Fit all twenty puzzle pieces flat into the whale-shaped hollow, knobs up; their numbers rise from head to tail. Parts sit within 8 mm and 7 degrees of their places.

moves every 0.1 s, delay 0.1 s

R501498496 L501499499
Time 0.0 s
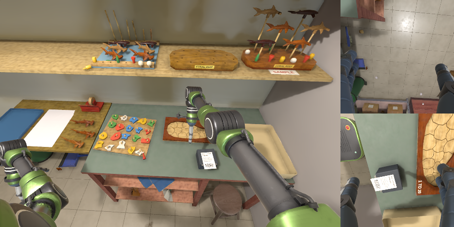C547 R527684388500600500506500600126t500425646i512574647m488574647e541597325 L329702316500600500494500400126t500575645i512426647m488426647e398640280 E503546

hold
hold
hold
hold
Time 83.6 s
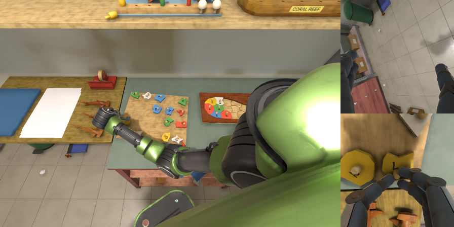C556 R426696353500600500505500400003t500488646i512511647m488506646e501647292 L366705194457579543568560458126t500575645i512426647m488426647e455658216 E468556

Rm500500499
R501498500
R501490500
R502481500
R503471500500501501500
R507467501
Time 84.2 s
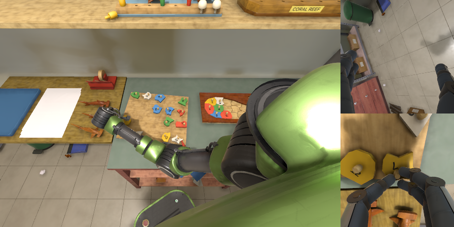C557 R426693353500600500505500400003t500488646i512511648m488507646e501647292 L366705194457579543568560458126t500575645i512426647m488426647e455658216 E468556

R519469504500505501500
R534474508500508500500
R552481513500513500500
R566486516499517500500
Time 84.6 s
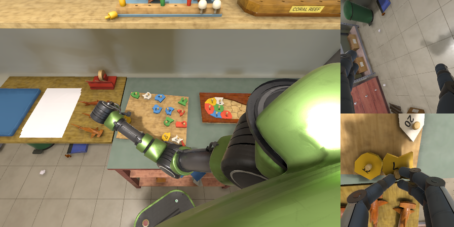C556 R434683355499600500498500400003t500489646i512511648m488507646e505649292 L366705194457579543568560458126t500575645i512426647m488426647e455658216 E468556

R577490519500521500500
R583493520500524500500
R586496521500526500500
R587498521500528500500
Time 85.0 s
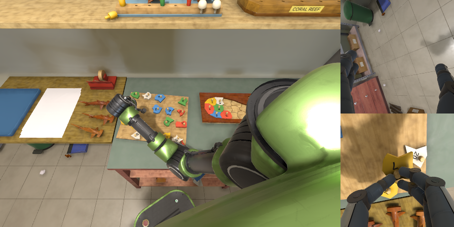C557 R454681361499600500478500402003t500489646i512511648m488507646e516653291 L366705194457579543568560458126t500575645i512426647m488426647e455658216 E468556

R587499521499529500500
R587499521500530500500
R587499521500531500500
R587499521500532500500
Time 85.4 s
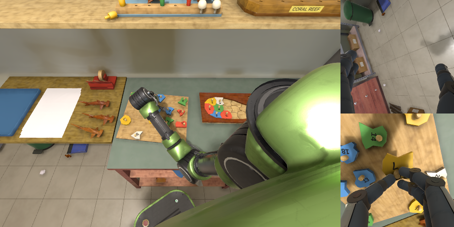C557 R481681368498600500449499414003t500489646i512511648m488507646e525655289 L366705194457579543568560458126t500575645i512426647m488426647e455658216 E468556

R588500521499533500500
R587500521499534500500
R587500521499534500500
R587499521500534500500
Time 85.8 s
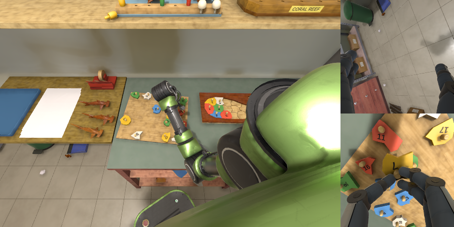C557 R507681374497600500423498436003t500489646i512511648m488507646e530655291 L366705194457579543568560458126t500575645i512426647m488426647e455658216 E468556

R587499521500533500500
R587499521500533500500
R587499521499532500500t500502499
R587499522499532500500
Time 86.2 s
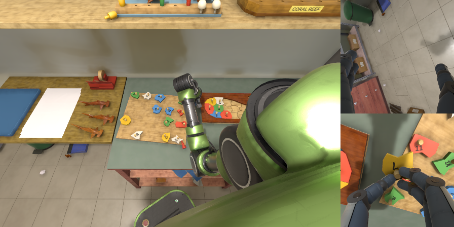C557 R534681381496600501406496467003t500489646i512511648m488507646e535654297 L366705194457579543568560458126t500575645i512426647m488426647e455658216 E468556

R587499522499530500500
R587500521499529500500
R587501521499528500500
R586502520499527500500
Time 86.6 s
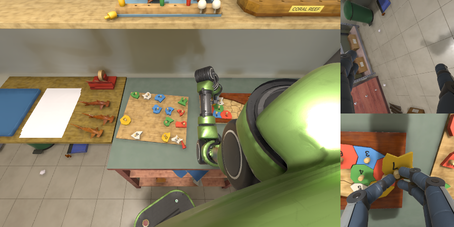C557 R563681389495600500400495503003t500488646i512511648m488507646e542650307 L366705194457579543568560458126t500575645i512426647m488426647e455658216 E468556

R581504519500524499500
R574507517500521499500
R561511514500516499500
R546516510500512500500
